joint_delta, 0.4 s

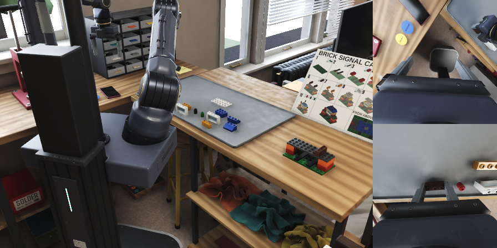R joints -25 62 -12 83 -12 43 59, 519 -34 23, 0 0 -100, -51 -86 0, 46. L joints -20 17 -9 98 -18 71 19, 433 187 268, 0 0 -100, 0 -100 0, 110. Torso joints 528. Base. Camera -863 -585 700, 84 27 -48, 29 -96 -3

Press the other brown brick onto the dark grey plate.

R496439492543498514496490 B500500500
